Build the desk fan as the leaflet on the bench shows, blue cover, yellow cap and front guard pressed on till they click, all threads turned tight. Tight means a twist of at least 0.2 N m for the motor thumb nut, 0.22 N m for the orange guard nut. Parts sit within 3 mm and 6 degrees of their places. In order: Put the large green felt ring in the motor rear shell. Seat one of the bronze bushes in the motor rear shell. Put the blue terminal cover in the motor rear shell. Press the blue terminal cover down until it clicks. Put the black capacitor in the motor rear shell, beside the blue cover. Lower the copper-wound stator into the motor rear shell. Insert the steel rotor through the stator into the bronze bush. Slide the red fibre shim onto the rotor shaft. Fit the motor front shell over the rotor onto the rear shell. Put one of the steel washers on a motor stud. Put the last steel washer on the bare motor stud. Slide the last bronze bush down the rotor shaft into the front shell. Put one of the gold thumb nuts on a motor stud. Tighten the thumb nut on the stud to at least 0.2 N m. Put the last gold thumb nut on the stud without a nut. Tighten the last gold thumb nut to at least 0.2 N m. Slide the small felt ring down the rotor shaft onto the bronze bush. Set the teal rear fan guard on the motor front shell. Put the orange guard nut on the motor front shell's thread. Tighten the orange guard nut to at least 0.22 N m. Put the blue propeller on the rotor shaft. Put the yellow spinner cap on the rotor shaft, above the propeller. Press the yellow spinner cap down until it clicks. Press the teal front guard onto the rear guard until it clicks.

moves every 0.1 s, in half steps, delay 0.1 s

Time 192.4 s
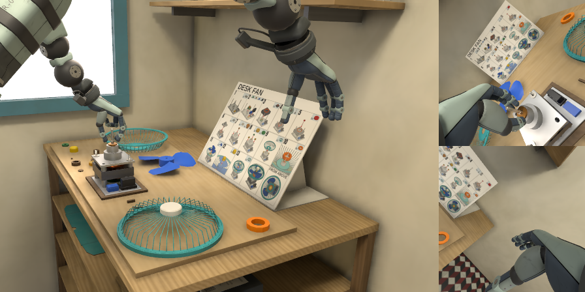C517 R539538424499600500586501551081t513490603i518589604m503590605r489590602e452477397 L430579521500600500414500450020t512477604i519444606m505444606r492466555e391470482

L498464498
L498446498
L498440498
hold
L500496498
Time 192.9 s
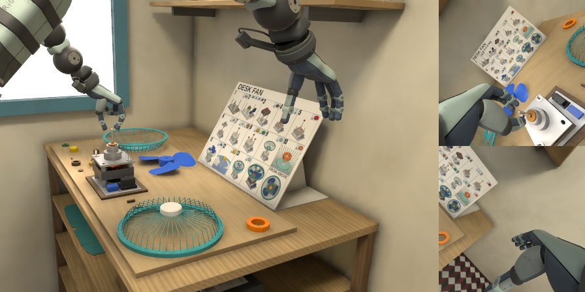C517 R539538424499600500586501551081t513490603i518589604m503590605r489590602e452477397 L430569521500600500414500450020t512477604i519444606m505444606r492466555e386465475

L500510500
hold
hold
hold
hold
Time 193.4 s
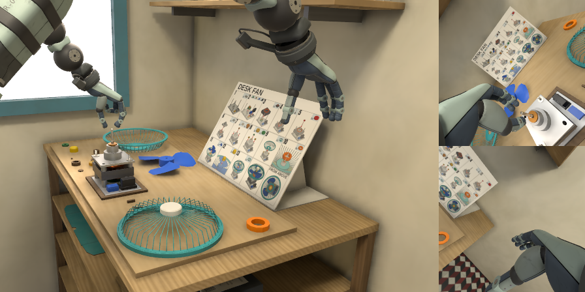C517 R539539424499600500586501551081t513490603i518589604m503590605r489590602e452477397 L430569521500600500414500450020t512477604i519444606m505444606r492466555e386465475

hold
B500503500
B500512500
B500524500
B500537500
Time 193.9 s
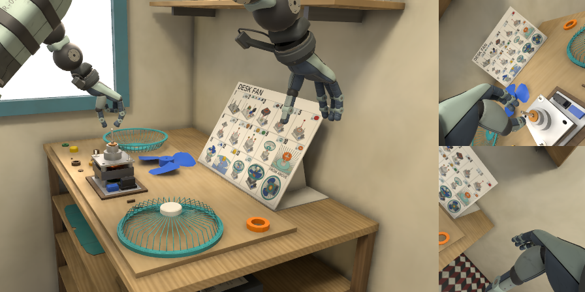C517 R539539425499600501586501551081t513490603i518589604m503590605r489590602e451477399 L429569522500600500414500449020t512477604i519444606m505444606r492466555e385465477

B500547500
B500554500
B500558500
B500559500
B500557500
